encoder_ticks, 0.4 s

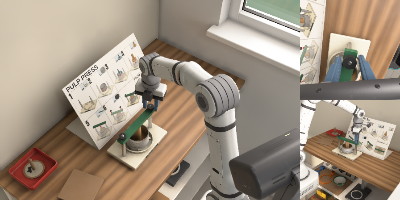R joints 22 16 105 0 60 -130, 507 -180 949, -1 0 -100, -95 -30 0, 35. Torso joints 382. Base. Camera -70 598 2061, 40 -54 -74, -80 -60 1
2297,2226,3240,2046,2729,574,35,382,0,0,2048

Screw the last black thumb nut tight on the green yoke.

2296,2226,3240,2044,2730,161,18,382,0,0,2048
